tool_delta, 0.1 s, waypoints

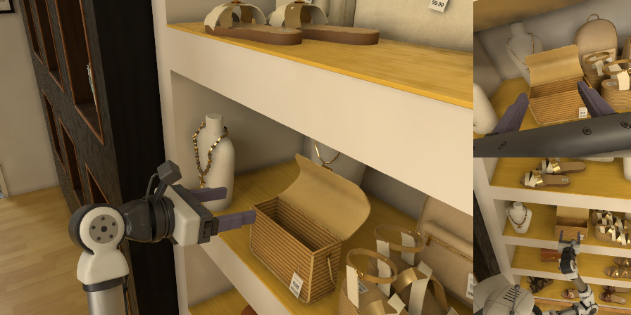R -7 352 564, 83 17 53, 54 0 -84, 80. Camera 555, 0 42 91, 100 0 0

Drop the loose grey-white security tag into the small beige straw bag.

done
